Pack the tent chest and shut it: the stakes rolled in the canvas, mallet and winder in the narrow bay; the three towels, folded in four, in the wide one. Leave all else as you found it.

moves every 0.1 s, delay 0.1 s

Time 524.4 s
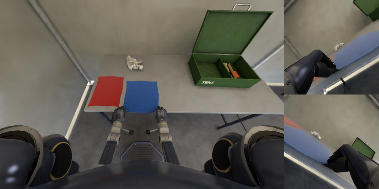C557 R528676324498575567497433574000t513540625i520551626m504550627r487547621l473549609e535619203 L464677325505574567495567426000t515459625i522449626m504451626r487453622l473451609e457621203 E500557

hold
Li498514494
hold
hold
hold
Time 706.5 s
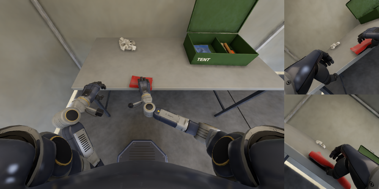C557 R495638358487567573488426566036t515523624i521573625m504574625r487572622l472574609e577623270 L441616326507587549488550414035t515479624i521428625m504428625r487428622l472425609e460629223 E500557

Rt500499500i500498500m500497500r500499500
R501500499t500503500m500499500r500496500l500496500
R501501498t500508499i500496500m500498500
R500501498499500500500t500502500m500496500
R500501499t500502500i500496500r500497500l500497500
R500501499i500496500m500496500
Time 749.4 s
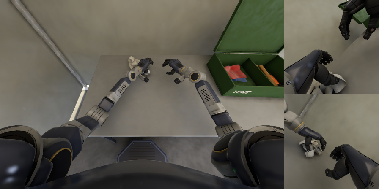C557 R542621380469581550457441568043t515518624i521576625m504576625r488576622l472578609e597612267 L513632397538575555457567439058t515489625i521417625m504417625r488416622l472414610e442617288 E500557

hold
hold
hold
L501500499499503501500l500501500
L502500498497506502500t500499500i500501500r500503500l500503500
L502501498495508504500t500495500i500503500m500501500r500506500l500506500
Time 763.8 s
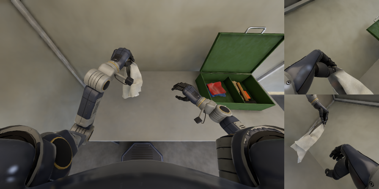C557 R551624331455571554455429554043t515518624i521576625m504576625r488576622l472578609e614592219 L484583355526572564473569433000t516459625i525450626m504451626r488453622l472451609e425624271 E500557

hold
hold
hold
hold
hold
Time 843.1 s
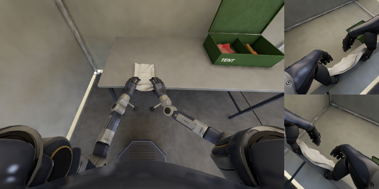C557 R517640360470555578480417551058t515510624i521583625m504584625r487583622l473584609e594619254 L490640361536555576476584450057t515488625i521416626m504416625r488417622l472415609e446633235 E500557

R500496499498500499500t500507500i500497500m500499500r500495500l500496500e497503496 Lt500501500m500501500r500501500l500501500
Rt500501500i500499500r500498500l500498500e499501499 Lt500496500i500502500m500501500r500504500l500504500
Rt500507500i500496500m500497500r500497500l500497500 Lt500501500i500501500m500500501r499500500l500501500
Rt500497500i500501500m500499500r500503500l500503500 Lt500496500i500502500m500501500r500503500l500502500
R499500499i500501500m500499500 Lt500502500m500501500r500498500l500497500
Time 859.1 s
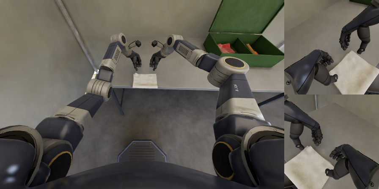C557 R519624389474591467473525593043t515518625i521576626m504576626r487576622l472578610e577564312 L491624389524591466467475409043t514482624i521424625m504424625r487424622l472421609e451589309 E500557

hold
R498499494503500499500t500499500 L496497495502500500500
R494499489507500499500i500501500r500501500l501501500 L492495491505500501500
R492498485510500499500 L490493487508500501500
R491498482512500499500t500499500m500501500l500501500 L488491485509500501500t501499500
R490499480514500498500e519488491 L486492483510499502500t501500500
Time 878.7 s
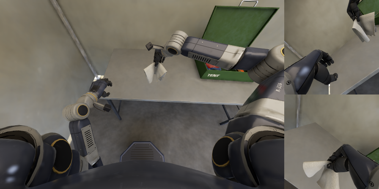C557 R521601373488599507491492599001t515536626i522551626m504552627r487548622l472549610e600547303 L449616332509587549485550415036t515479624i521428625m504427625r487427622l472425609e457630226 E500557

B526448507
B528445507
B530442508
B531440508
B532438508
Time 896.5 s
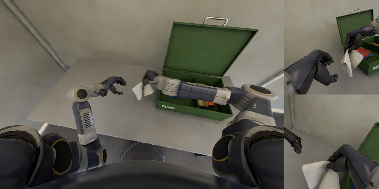C557 R502618347459589522491472596000t515536626i522551626m504551627r487548622l472549610e602580293 L469617334552584514477530407042t515482624i521424625m504424625r487424622l472422609e444633245 E500557

R494522495 L504500500498501497500t500501500m500499500
R496520495501500501500 L503499500499501498500
R497518496501500501500 L503500499499501498500
R498514498 L503500499
R499509498501499500500 L502500499499501499500
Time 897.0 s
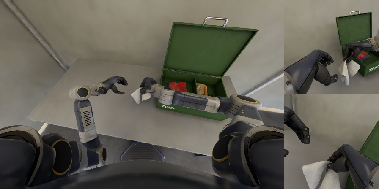C557 R499631345457587523491470595000t515536626i522551626m504551627r487548622l472549610e600593288 L472617334557582511477528407044t515482624i521424625m504424625r487424622l472422609e444633246 E500557

R500504499
hold
L499499499
hold
hold
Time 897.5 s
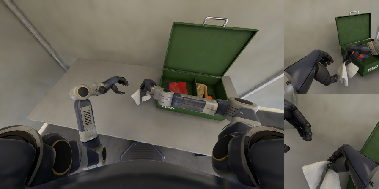C557 R499633345457587524490469595000t515536626i522551626m504551627r487548622l472549610e600593287 L472617334557581509476527407044t515483624i521424625m504424625r487424622l472422609e444633247 E500557

hold
hold
hold
hold
hold
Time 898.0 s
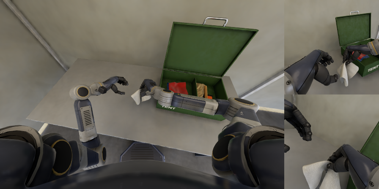C557 R499633345457587524490469595000t515536626i522551626m504551627r487548622l472549610e600593287 L472617334557581509476527407044t515483624i521424625m504424625r487424622l472422609e444633247 E500557

hold
hold
hold
hold
hold
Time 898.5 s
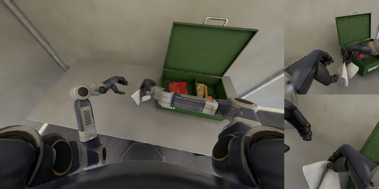C557 R499633345457587524490469595000t515536626i522551626m504551627r487548622l472549610e600593287 L472617334557581509476527407044t515483624i521424625m504424625r487424622l472422609e444633247 E500557

hold
hold
L500500499497496501500r500499500l500499500
L501500499494492502500t500501500i500499500m500499500
L502500499492489501500r500499500l500499500
L502500500491488501500t500502500i500498500m500499500r500499500l500498500
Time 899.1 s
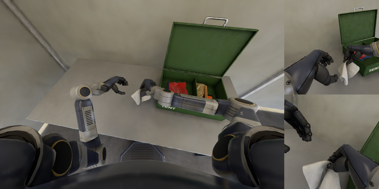C557 R499633345457587524490469595000t515536626i522551626m504551627r487548622l472549610e600593287 L472618334555583509484521404044t515483624i521424625m504423625r487423622l472421609e444633247 E500557

L502501500490487501500r500499500
L502501499489486501500m500499500r500498500
L502502499489486500500i500499500
L502503500488485499500t500501500i500499500m500498500l500499500
L503503500488485499500
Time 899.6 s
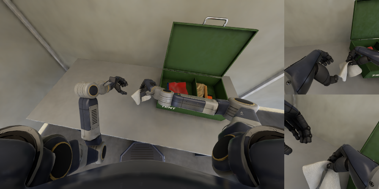C557 R499633345457587524490469595000t515536626i522551626m504551627r487548622l472549610e600593287 L473619334553585506509501400048t515484624i521422625m504422625r487421622l472419609e443632250 E500557

L503503500489486498500t500502500i500499500r500499500l500499500
L503504499490488498500
L503504499491489498500i500499500m500499500r500499500l500499500
L504504499492490498500i500499500r500499500
L504505499494491498500
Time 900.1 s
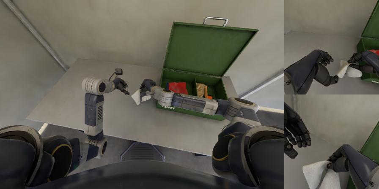C557 R499633345457587524490469595000t515536626i522551626m504551627r487548622l472549610e600593287 L475621335555583503533481407051t515486624i521421625m504420625r487420622l472418609e443631256 E500557

L504505500495493498500
L504505499497496498500
L504506499499498499500
L504507499
L505508499
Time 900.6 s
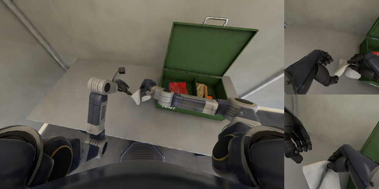C557 R499633345457587524490469595000t515536626i522551626m504551627r487548622l472549610e600593287 L477624335557582503541474412051t515486624i521420625m504420625r487419622l472418609e443631257 E500557

L506511499
L507512499
L507511499
L506509499500500500500
L506508499
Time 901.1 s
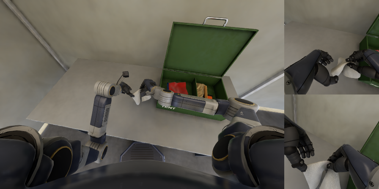C557 R499633345457587524490469595000t515536626i522551626m504551627r487548622l472549610e600593287 L481631335557582503541474412051t515486624i521420625m504420625r487419622l472418609e444632252 E500557

L506508499
L506509499
L505508499
L505507500
L504505500
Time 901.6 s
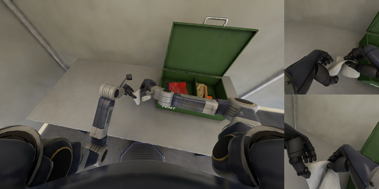C557 R499633345457587524490469595000t515536626i522551626m504551627r487548622l472549610e600593287 L484635335557582502541474412051t515486624i521420625m504420625r487419622l472418609e444632250 E500557

L503503499
hold
hold
L499500499
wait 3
Lt501497500i500501500r500502500l500502500
L500500499501500500500t501492500i500504500m500502500r500505500l500505500
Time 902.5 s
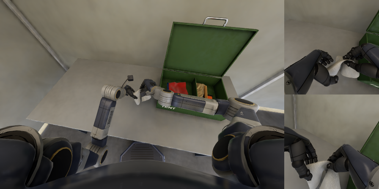C557 R499633345457587524490469595000t515536626i522551626m504551627r487548622l472549610e600593287 L485636335557582503541474412051t515486624i521420625m504420625r487420622l472418609e444632249 E500557

Lt500495500i500505500m500505500
L500500498502500501500t500496500i500505500r500505500l500504500
L500500499t500497500i500505500m500505500r500505500l501505500
L500500499502500501500i500505500m500505500r500505500
L500500499t500497500i500505500r500505500l500505500
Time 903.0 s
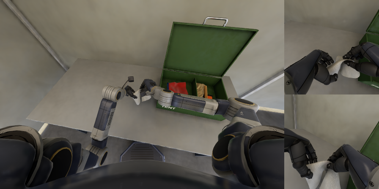C557 R499633345457587524490469595000t515536626i522551626m504551627r487548622l472549610e600593287 L485637335556583505541477412037t515479624i521428625m504426625r487428622l473426609e444633247 E500557

L500500499502500501500t500497500i500505500m500505500r500505500l500504500
L500500499t500497500i500505500m500505500r500505500l500504500
Lt500493500i500505500r500506500l500505500
L500500499501500500500t500497500i500505500m500505500r500505500l500505500
L500500499t500493500i500505500m500504500r500506500l500505500
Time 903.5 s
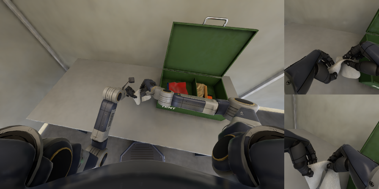C557 R499633345457587524490469595000t515536626i522551626m504551627r487548622l472549610e600593287 L485637335555583507541480411023t515473624i521435625m504433625r487436622l472433609e444633246 E500557

L500499498501500501500t500497500i500505500m500505500l500505500
Lt500493500i500505500m500505500r500505500l500506500
L500500499501500500500t500497500i500505500m500505500
L500500499501500500500t500496500i500506500m500505500r500506500l500506500
L500500499501500500500t500496500i500506500m500505500r500506500l500506500
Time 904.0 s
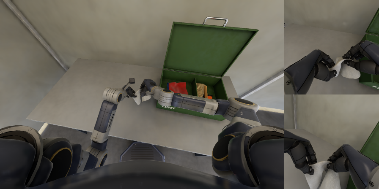C557 R499633345457587524490469595000t515536626i522551626m504551627r487548622l472549610e600593287 L485637335555583508541481411010t516467624i521443626m504441625r487443622l472441609e444633245 E500557

L500499499501500500500i500506500m500505500r500506500l500506500
Lt499496500i500506499m500505500r500506500l500506500
Lt499495500i500507498m500505500r500506500l500506500
L500500499t500494500m500505500
Lt500492500m500506500
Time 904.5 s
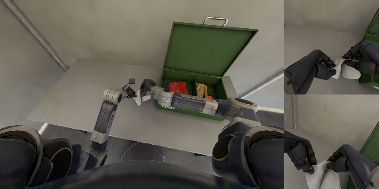C557 R499633345457587524490469595000t515536626i522551626m504552627r487548622l472549610e600593287 L486637335555583509541482411002t515465625i522448626m504447626r487451622l472449610e445633245 E500557

Lt500497499i499502500m500506500
Lt501488496i499506498m500503498
Lt501480493i498511496m501506496
Lt502473491i498514495m501506496
Lt502474491
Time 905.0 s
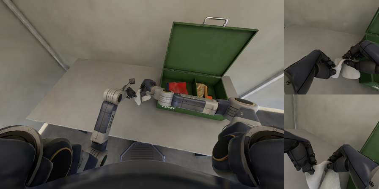C557 R499633345457587524490469595000t515536626i522551626m504552627r487548622l472549610e600593287 L486637335555583509541482411000t515464626i520448626m504449626r487453622l472451610e445633245 E500557

hold
hold
hold
hold
hold
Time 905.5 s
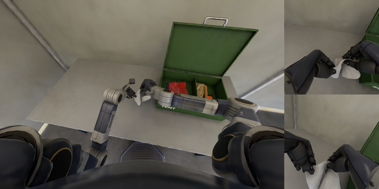C557 R499633345457587524490469595000t515536626i522551626m504551627r487548622l472549610e600593287 L486637335555583509541482411000t514464626i519448626m504449626r487453622l472451610e445633245 E500557

hold
hold
hold
hold
hold
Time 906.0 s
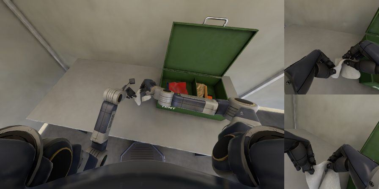C557 R499633345457587524490469595000t515536626i522551626m504551627r487548622l472549610e600593287 L486637335555583509541482411000t514464626i519448626m504449626r487453622l472451610e445633245 E500557

R499499499 L498498500501503501500
R498498499 L496497502501505501500
R497498498 L494496504501507501500
R497498498 L493496504500509502500
R497498499500501499500 L493495505500510502500
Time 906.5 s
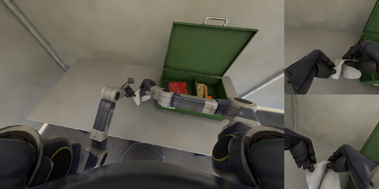C557 R498632345457587524490469595000t515536626i522551626m504551627r487548622l472549610e599593288 L484636337554584505534484407000t514464626i519448626m504449626r487453622l472451610e444633246 E500557

R497498499 L493495505501511502500
R497499499e497497505 L493496505501511502500
R497499499 L494496505501510502500
R498499499500500499500 L495496506502510503500
R497499499500501499500 L496496507502511503500
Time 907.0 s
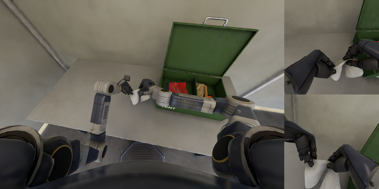C557 R496632345458588524490469595000t515536626i522551626m504552627r487548622l472549610e598593290 L480634340549587495514487402000t514464626i519448626m504449626r487453622l472451610e443632254 E500557

R497499499500501498500 L496496507502512502500
R497500499 L495496507502512502500
R497500500500501499500 L496496507502512503500
R497499499499501499500 L497497507502511503500
R498499499499501498500 L498497506502509502500
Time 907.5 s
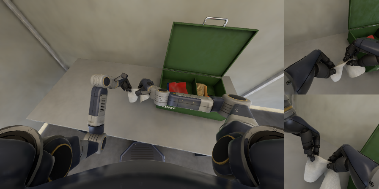C557 R495632345461589524491471595000t515536626i522551626m504551627r487548622l472549610e595593292 L478632344543590487492490401000t515464626i519448626m504449626r487453622l472451610e441630262 E500557

L498497504502506501500
L498498502501503501500
hold
Rt501520494i498491497
Rt501522493i498490496m501492496
Rt501524492i498489496
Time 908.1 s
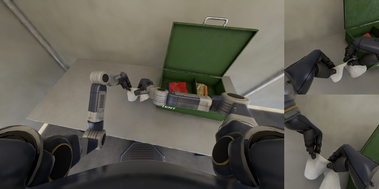C557 R495632345462589524492471595000t515536626i522552626m504551627r487548622l472549610e594593293 L477632345541590486486491401000t515464626i519448626m504449626r487453622l472451610e440629265 E500557

Rt501525491i498487495m501491496
Rt502526490i498486494m500491495
Rt502528489i498485494m500490495
hold
hold
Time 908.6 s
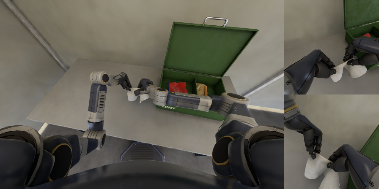C557 R495632345462589524492471595000t516537626i522553626m504551627r487548622l472549610e594593293 L477632345541590486486491401000t515464626i519448626m504449626r487453622l472451610e440629265 E500557

hold
hold
hold
hold
hold
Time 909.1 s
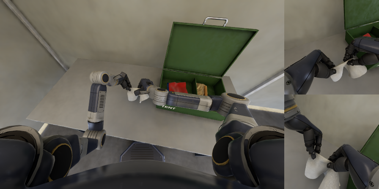C557 R495632345462589524492471595000t516537626i522553626m503551627r487548622l472549610e594593293 L477632345541590486486491401000t515464626i519448626m504449626r487453622l472451610e440629265 E500557

hold
hold
hold
hold
hold
hold
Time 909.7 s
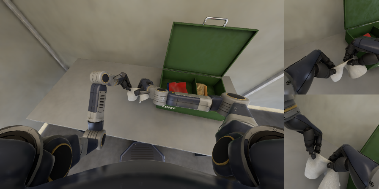C557 R495632345462589524492471595000t516537626i522553626m503551627r487548622l472549610e594593293 L477632345541590486486491401000t515464626i519448626m504449626r487453622l472451610e440629265 E500557

hold
hold
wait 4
Rt501525491i498486495m501491496
Rt501520493i498488496m501492496
Rt500517495i499490497m501493497
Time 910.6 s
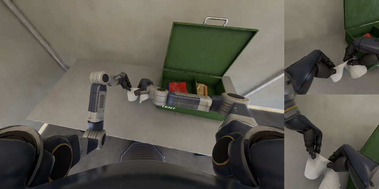C557 R495632345462589524492471595000t516537626i522553626m504551627r487548622l472549610e594593293 L477632345541590486486491401000t515464626i519448626m504449626r487453622l472451610e440629265 E500557

Rt500515495i499492497m501494497
Rt500514496
Rt500512496i499493497m500495497
Rt500511497i500493498m500495498
hold
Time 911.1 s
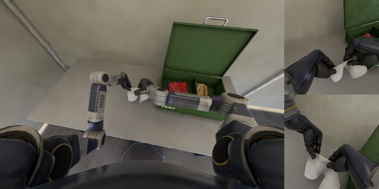C557 R495632345462589524492471595000t516537626i521553626m504551627r487548622l472549610e594593293 L477632345541590486486491401000t515464626i519448626m504449626r487453622l472451610e440629265 E500557

Rt500510497
Ri499494498
hold
hold
R501499499m500497498
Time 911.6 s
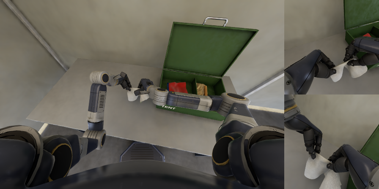C557 R495632345462589524492471595000t516536626i522552626m504550627r487548622l472549610e594593293 L477632345541590486486491401000t515464626i519448626m504449626r487453622l472451610e440629265 E500557

R503499499t500511497
R505499499500501499500
R506500499
R507500499
R508500499499500499500
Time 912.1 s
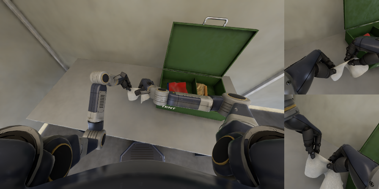C557 R496632345463590524492471595000t516536626i521552626m503550626r487548622l472549610e596592292 L478632345541590486486491401000t515463626i519448626m504449626r487453622l472451610e440629264 E500557

R508499500
R508499500
R507500500500501499500
R506500500m501497499
hold
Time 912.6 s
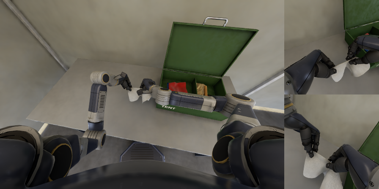C557 R498632344463590523492472596000t519536626i522552626m503550626r487548622l472549610e597591291 L478632345541590486486491401000t517463626i519447626m504449626r487453622l472451610e440629264 E500557

hold
hold
hold
hold
hold
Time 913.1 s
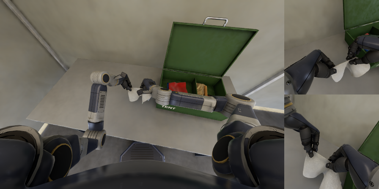C557 R499632344463590523492472596000t520536626i522552626m504550626r487548622l472549610e597591291 L478632345541590486486491401000t517463626i519447626m504449626r487453622l472451610e440629264 E500557

hold
hold
hold
hold
hold
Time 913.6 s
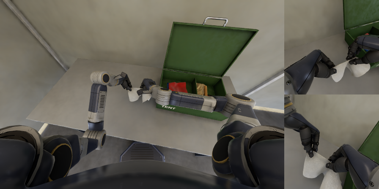C557 R499632344463590523492472596000t520536626i522552626m504550626r487548622l472549610e597591291 L478632345541590486486491401000t517463626i519447626m504449626r487453622l472451610e440629264 E500557

hold
R502500501t496512497i499494498m500497498
R500500501t497518495i499491497m500495498
R498500500501500500500t497524492i499488496m501494497
R496499500t498527490i498486495m501493496e497500503
R494499499e496499505
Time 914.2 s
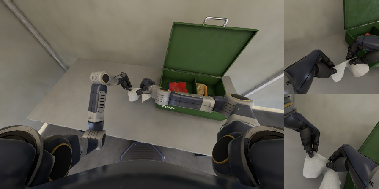C557 R497632345463590524492472596000t520537626i522553626m504550626r487548622l472549610e596592292 L477632345541590486486491401000t516463626i519448626m504449626r487453622l472451610e440629265 E500557

R494499499501500501500t497524491i498487495e495500504
R495500499t497518494i500490497m500496498e496502502
R495500499t497516495i501491497e497502502
Re498501501
hold
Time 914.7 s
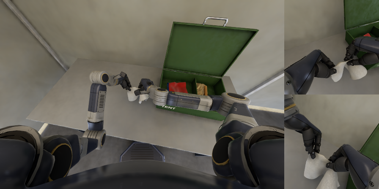C557 R495632345462589524492471595000t519536626i521553626m504549626r487548622l472549610e595592293 L477632345541590486486491401000t516463626i519448626m504449626r487453622l472451610e440629265 E500557

hold
hold
hold
hold
hold
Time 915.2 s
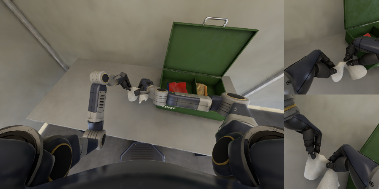C557 R495632345462589524492471595000t519536626i521552626m503549626r487548622l472549610e594593293 L477632345541590486486491401000t516463626i519448626m504449626r487453622l472451610e440629264 E500557

hold
hold
hold
hold
R504499506 L504500507500501500500
R508500514 L508500515
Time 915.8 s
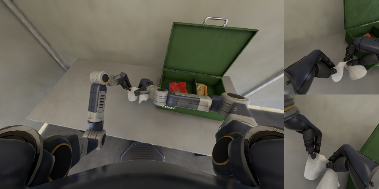C557 R495632345462589524492471595000t519536626i521552626m503549626r487547622l472549610e595592293 L477632346541590486486491401000t516463626i519448626m504449626r487453622l472451610e440629266 E500557

R510500520 L510500521501502500500
R511501523 L511501523501502500500
R512501524501501500500e504491503 L511501525501502500500
R513501524502501499500e503490504 L511501526501502499500
R512501524e501492504 L511501525502502499500
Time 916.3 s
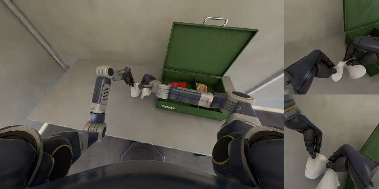C557 R501633357463589525493470595000t519536626i521552626m503549626r487547622l472549610e597588294 L483633358540590485482492402000t516463626i519448626m504449626r487453622l472451610e440624277 E500557

R511502524501501500500e500494503 L511502525502502500500
R510503522502501500500e499495503 L510503523502502500500
R510503520502501499500e498497503 L508502521502502500500
R508503516502501499500e498500502 L507503517502502499500
R505503512502501499500 L505503512502502499500
